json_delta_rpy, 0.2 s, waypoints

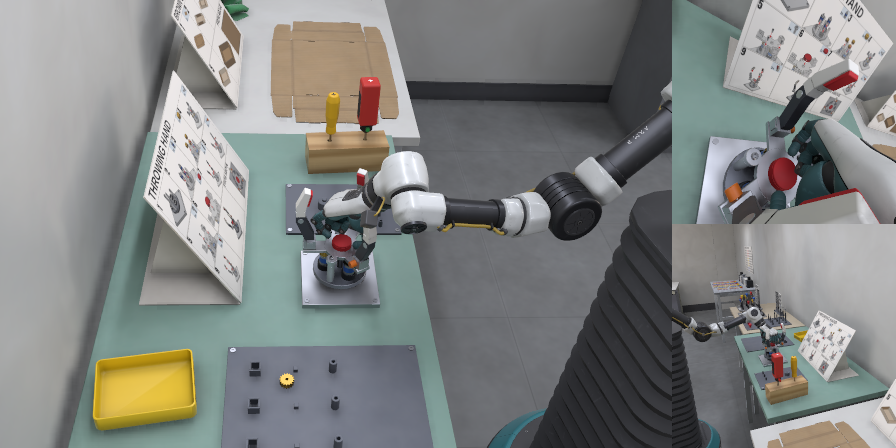R 625 -275 101, -3 -2 -100, 76 -65 -2, 29, tips 16 17 107, 16 77 107, 6 44 74, -10 40 66, -21 39 60. Base. Camera 916 667 1013, -21 -72 -66, -97 23 6

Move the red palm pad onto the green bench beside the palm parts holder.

{"arm": {"position": {"x": -0.7, "y": 0.3, "z": -13.0}, "rotation": {"roll": 0.0, "pitch": -0.1, "yaw": 0.0}, "thumb": {"thumb_x": -0.3, "thumb_y": -0.6, "thumb_z": -0.2}, "index": {"index_x": -0.5, "index_y": 0.0, "index_z": -0.1}, "middle": {"middle_x": 0.0, "middle_y": 0.0, "middle_z": -0.7}, "little": {"little_x": 0.6, "little_y": -0.5, "little_z": -0.2}}, "base": {"forward": -0.2, "left": 0.0, "turn_left": 0.0}}
